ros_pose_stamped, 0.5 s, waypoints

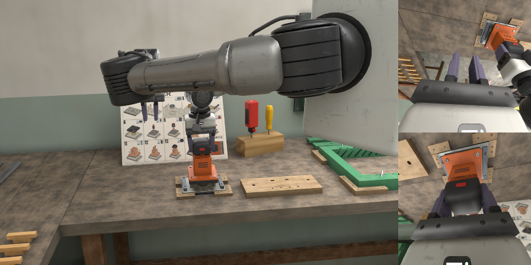R 538 -2 153, 0 -3 -100, 61 79 -3, 58. L 646 113 259, 0 0 -100, -61 -79 0, 23. Base. Camera -254 717 564, 70 -63 -32, -67 -74 -2
right_pose: {position: {x: 0.5380, y: -0.0024, z: 0.1526}, orientation: {x: 0.321, y: 0.947, z: -0.014, w: 0.002}}
right_gripper: {position: 0.0584}
left_pose: {position: {x: 0.6458, y: 0.1132, z: 0.2586}, orientation: {x: 0.946, y: -0.323, z: 0.000, w: 0.001}}
left_gripper: {position: 0.0227}
base: {forward: 0.0000, left: 0.0000, turn_left: 0.000}

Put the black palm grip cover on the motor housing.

right_pose: {position: {x: 0.5377, y: -0.0068, z: 0.1432}, orientation: {x: 0.324, y: 0.946, z: -0.026, w: 0.007}}
right_gripper: {position: 0.0487}
left_pose: {position: {x: 0.6460, y: 0.1138, z: 0.2587}, orientation: {x: 0.946, y: -0.323, z: 0.000, w: 0.001}}
base: {forward: 0.0000, left: -0.0001, turn_left: 0.000}
